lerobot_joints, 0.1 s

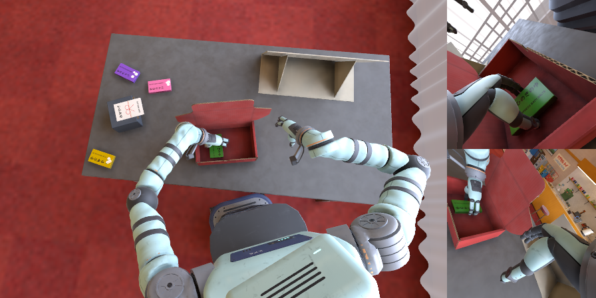R joints 26 58 -36 136 63 -95 80, 382 -193 982, 0 0 -100, 97 25 0, 75, tips 13 -4 105, 18 83 105, 3 83 105. L joints 52 26 -66 62 115 -64 -57, 452 48 798, 0 0 -100, 19 98 0, 62, tips 13 -2 105, 18 -76 106, 3 -76 105. Torso joints 333. Base. Camera 199 66 1886, 21 -4 -98, -27 -96 -2
{"right_j1.pos": 26.1, "right_j2.pos": 58.1, "right_j3.pos": -35.9, "right_j4.pos": 136.0, "right_j5.pos": 63.3, "right_j6.pos": -95.0, "right_j7.pos": 79.6, "right_grip.pos": 93, "right_thumb_x.pos": 12.6, "right_thumb_y.pos": -4.2, "right_thumb_z.pos": 104.5, "right_index_x.pos": 17.7, "right_index_y.pos": 82.8, "right_index_z.pos": 105.2, "right_middle_x.pos": 3.0, "right_middle_y.pos": 83.1, "right_middle_z.pos": 105.1, "left_j1.pos": 51.5, "left_j2.pos": 26.1, "left_j3.pos": -66.3, "left_j4.pos": 61.8, "left_j5.pos": 115.0, "left_j6.pos": -63.7, "left_j7.pos": -57.0, "left_grip.pos": 76, "left_thumb_x.pos": 12.9, "left_thumb_y.pos": -1.9, "left_thumb_z.pos": 104.6, "left_index_x.pos": 17.8, "left_index_y.pos": -76.0, "left_index_z.pos": 105.5, "left_middle_x.pos": 3.4, "left_middle_y.pos": -76.1, "left_middle_z.pos": 105.3, "t1.pos": 332.9, "forward.pos": 0.0, "left.pos": 0.0, "turn_left.pos": 0.0}

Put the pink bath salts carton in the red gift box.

{"right_j1.pos": 26.2, "right_j2.pos": 58.1, "right_j3.pos": -35.9, "right_j4.pos": 136.0, "right_j5.pos": 63.3, "right_j6.pos": -95.1, "right_j7.pos": 79.6, "right_grip.pos": 93, "right_thumb_x.pos": 12.7, "right_thumb_y.pos": -4.1, "right_thumb_z.pos": 104.6, "right_index_x.pos": 17.7, "right_index_y.pos": 83.0, "right_index_z.pos": 105.1, "right_middle_x.pos": 3.0, "right_middle_y.pos": 83.3, "right_middle_z.pos": 105.1, "left_j1.pos": 52.3, "left_j2.pos": 27.9, "left_j3.pos": -66.4, "left_j4.pos": 65.1, "left_j5.pos": 115.0, "left_j6.pos": -64.2, "left_j7.pos": -54.4, "left_grip.pos": 76, "left_thumb_x.pos": 12.6, "left_thumb_y.pos": -2.0, "left_thumb_z.pos": 104.6, "left_index_x.pos": 17.7, "left_index_y.pos": -76.2, "left_index_z.pos": 105.5, "left_middle_x.pos": 3.5, "left_middle_y.pos": -75.6, "left_middle_z.pos": 105.3, "t1.pos": 332.9, "forward.pos": 0.0, "left.pos": 0.0, "turn_left.pos": 0.0}
